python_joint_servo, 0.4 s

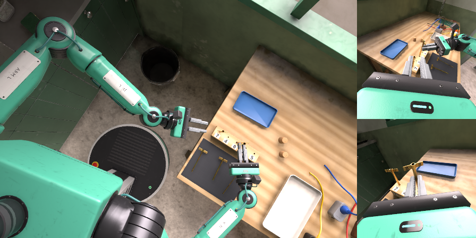R joints -37 24 39 108 -68 48 -80, 383 -518 102, 90 36 -25, 37 -93 0, 7. L joints 77 -5 -112 101 -8 -32 -89, 389 -332 193, 20 -92 -35, -98 -21 0, 19. Torso joints 722. Camera 324 -252 1017, 7 2 -100, 37 -93 0
right.servo_j([-0.654, 0.422, 0.675, 1.881, -1.191, 0.830, -1.394])
right.gripper.move(0.007)
left.servo_j([1.346, -0.092, -1.960, 1.757, -0.131, -0.552, -1.545])
left.gripper.move(0.019)
torso.move(0.722)

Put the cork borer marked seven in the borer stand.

right.servo_j([-0.652, 0.424, 0.669, 1.874, -1.196, 0.828, -1.390])
right.gripper.move(0.000)
left.servo_j([1.347, -0.092, -1.960, 1.757, -0.130, -0.552, -1.545])
